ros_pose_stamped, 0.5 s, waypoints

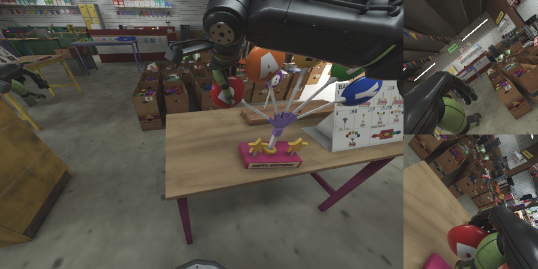R 510 -30 297, 18 -30 -94, 96 25 10, 65, tips 15 7 124, 21 86 125, 4 87 125, -12 87 122, -28 89 109. L 519 584 282, 63 14 -76, -75 -16 -65, 22, tips 16 -28 125, 24 -65 126, 6 -66 125, -10 -40 66, -21 -39 60. Base. Camera 106 9 461, 78 6 -63, 8 -100 0
right_pose: {position: {x: 0.5102, y: -0.0300, z: 0.2969}, orientation: {x: 0.610, y: 0.772, z: -0.065, w: 0.168}}
right_gripper: {position: 0.0645}
right_thumb: {thumb_x: 0.0150, thumb_y: 0.0067, thumb_z: 0.1244}
right_index: {index_x: 0.0214, index_y: 0.0858, index_z: 0.1253}
right_middle: {middle_x: 0.0042, middle_y: 0.0866, middle_z: 0.1255}
right_ring: {ring_x: -0.0121, ring_y: 0.0865, ring_z: 0.1218}
right_little: {little_x: -0.0276, little_y: 0.0888, little_z: 0.1094}
left_pose: {position: {x: 0.5193, y: 0.5838, z: 0.2822}, orientation: {x: -0.731, y: 0.589, z: -0.215, w: 0.268}}
left_gripper: {position: 0.0222}
left_thumb: {thumb_x: 0.0155, thumb_y: -0.0284, thumb_z: 0.1245}
left_index: {index_x: 0.0236, index_y: -0.0654, index_z: 0.1257}
left_middle: {middle_x: 0.0064, middle_y: -0.0657, middle_z: 0.1253}
left_ring: {ring_x: -0.0096, ring_y: -0.0399, ring_z: 0.0662}
left_little: {little_x: -0.0211, little_y: -0.0388, little_z: 0.0599}
base: {forward: 0.0000, left: 0.0000, turn_left: 0.000}

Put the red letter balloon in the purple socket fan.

right_pose: {position: {x: 0.4931, y: 0.0129, z: 0.3764}, orientation: {x: 0.610, y: 0.772, z: -0.063, w: 0.171}}
right_gripper: {position: 0.0652}
right_thumb: {thumb_x: 0.0151, thumb_y: 0.0064, thumb_z: 0.1244}
right_index: {index_x: 0.0213, index_y: 0.0859, index_z: 0.1252}
right_middle: {middle_x: 0.0043, middle_y: 0.0861, middle_z: 0.1255}
right_ring: {ring_x: -0.0120, ring_y: 0.0859, ring_z: 0.1218}
right_little: {little_x: -0.0275, little_y: 0.0888, little_z: 0.1096}
left_pose: {position: {x: 0.5193, y: 0.5840, z: 0.2821}, orientation: {x: -0.731, y: 0.589, z: -0.215, w: 0.268}}
left_thumb: {thumb_x: 0.0155, thumb_y: -0.0280, thumb_z: 0.1245}
left_index: {index_x: 0.0236, index_y: -0.0653, index_z: 0.1257}
left_middle: {middle_x: 0.0064, middle_y: -0.0658, middle_z: 0.1253}
left_ring: {ring_x: -0.0097, ring_y: -0.0400, ring_z: 0.0659}
left_little: {little_x: -0.0209, little_y: -0.0387, little_z: 0.0599}
base: {forward: 0.0001, left: -0.0001, turn_left: 0.000}
